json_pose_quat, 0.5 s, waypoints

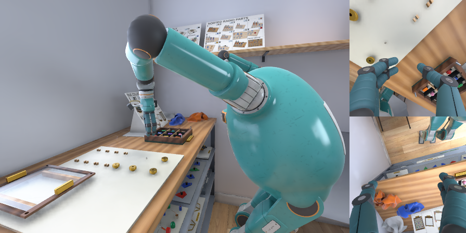R 291 -358 245, 0 0 -100, 0 100 0, 126, tips 0 -75 146, 12 74 147, -12 74 147. L 440 250 108, 5 -8 -100, 80 -60 9, 39, tips 0 29 145, 12 -28 146, -12 -28 146. Base. Camera -43 822 299, 51 -84 -17, -86 -52 -3
{"right": {"position": [0.291, -0.358, 0.245], "rotation": [0.000, 0.001, 1.000, 0.001], "gripper": 0.126, "thumb": [0.000, -0.075, 0.146], "index": [0.012, 0.074, 0.147], "middle": [-0.012, 0.074, 0.147]}, "left": {"position": [0.440, 0.250, 0.108], "rotation": [0.046, 0.893, 0.447, 0.004], "gripper": 0.039, "thumb": [0.000, 0.029, 0.145], "index": [0.012, -0.028, 0.146], "middle": [-0.012, -0.028, 0.146]}, "base": [0.000, 0.000, 0.000]}

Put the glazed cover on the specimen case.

{"left": {"position": [0.440, 0.449, 0.108], "rotation": [0.064, 0.770, 0.634, 0.043], "thumb": [0.000, 0.028, 0.145]}}
